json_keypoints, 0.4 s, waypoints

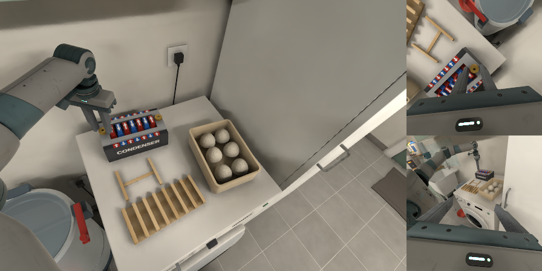R 362 -314 341, 23 87 -43, 85 -40 -34, 128. L 687 508 115, 0 0 -100, 20 98 0, 34. Base. Camera 241 261 701, 59 -14 -79, -4 -99 14
{"right": {"points": [334.8, -418.1, 393.6, 299.4, -284.3, 366.9, 425.4, -342.9, 316.0]}, "left": {"points": [686.7, 507.9, 234.8, 692.2, 534.3, 114.8, 681.3, 481.3, 114.8]}, "base": [0.0, 0.0, 0.000]}

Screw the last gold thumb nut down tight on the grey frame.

{"right": {"points": [334.5, -418.7, 393.4, 299.1, -284.9, 366.6, 425.2, -343.6, 315.9]}, "left": {"points": [686.6, 507.4, 234.8, 665.8, 524.9, 114.8, 707.2, 490.0, 114.8]}, "base": [0.1, -0.1, -0.001]}
